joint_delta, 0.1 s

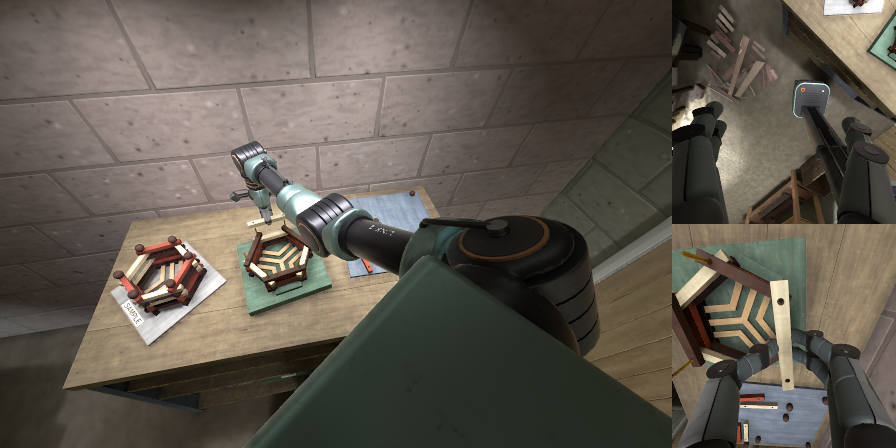R joints 52 5 39 3 -91 21, 658 -292 1042, 0 0 -100, 90 -43 0, 9, tips 0 -13 145, 12 13 147, -12 14 146. L joints 6 146 117 -36 74 -75, 380 353 1441, 0 0 -100, 0 -100 0, 126, tips 0 75 145, 12 -74 147, -12 -74 147. Torso joints 925. Base. Head -45 50. Camera 109 -54 1682, 45 -45 -77, -71 -71 0

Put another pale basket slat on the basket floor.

R490499512500497502491t500524487i500478489m500479490 L499500499500499499500 B500500500 E501500
